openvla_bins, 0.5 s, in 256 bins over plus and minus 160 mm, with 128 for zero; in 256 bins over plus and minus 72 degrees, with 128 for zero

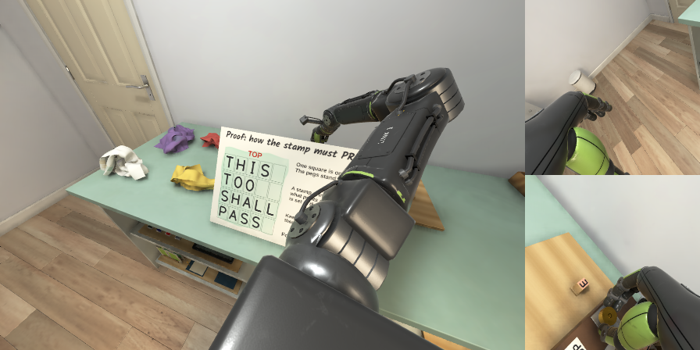R 242 -121 809, 0 77 64, 6 -64 77, 22, tips 15 28 124, 24 65 125, 6 66 125, -10 40 66, -21 39 59. L -571 228 102, 0 76 65, 87 32 -38, 96, tips 15 12 123, 21 -106 124, 4 -106 125, -13 -107 122, -28 -104 102. Base. Head -60 40. Camera 485, 0 -76 -65

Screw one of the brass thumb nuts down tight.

128 127 127 128 169 163 8 129 136 125 128 125 127 128 125 127 128 128 126 128 128 126 128 128 128 128 128 128 255 128 128 128 128 128 128 128 128 128 128 128 128 128 128 128 128 128 128 128 128
